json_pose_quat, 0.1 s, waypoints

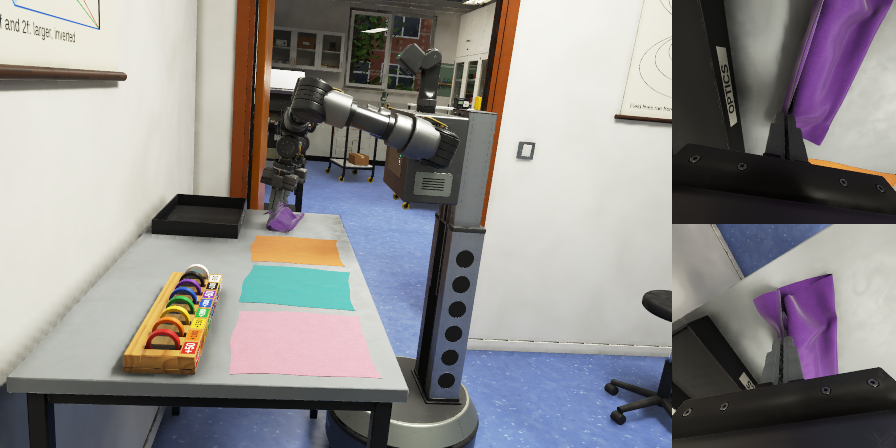R 494 -99 68, 17 -4 -98, -96 21 -17, 2. L 529 39 67, 18 -4 -98, -96 21 -18, 2. Base. Camera 510 1767 464, -11 -96 -25, -99 9 9
{"right": {"position": [0.494, -0.099, 0.068], "rotation": [0.055, -0.624, 0.776, -0.068], "gripper": 0.002}, "left": {"position": [0.529, 0.039, 0.067], "rotation": [0.057, -0.623, 0.777, -0.072], "gripper": 0.002}, "base": [0.000, 0.000, 0.000]}

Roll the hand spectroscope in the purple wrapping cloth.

{"right": {"position": [0.465, -0.093, 0.073], "rotation": [0.067, -0.623, 0.775, -0.086], "gripper": 0.003}, "left": {"position": [0.501, 0.046, 0.072], "rotation": [0.083, -0.620, 0.773, -0.103], "gripper": 0.003}, "base": [0.000, 0.000, 0.001]}
